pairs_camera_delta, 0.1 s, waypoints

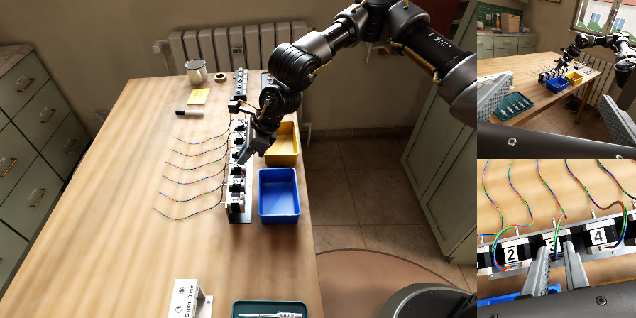R 10 -6 793, -40 61 68, 5 -73 68, 18. L 391 255 85, -56 -50 66, 82 -46 35, 110. Camera 664, -11 -69 -72

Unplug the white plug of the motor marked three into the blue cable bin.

R: position x=+0 y=+0 z=-1 rotation rx=-0.1 ry=-0.7 rz=-0.3 grip=-3 | L: position x=+0 y=+0 z=+0
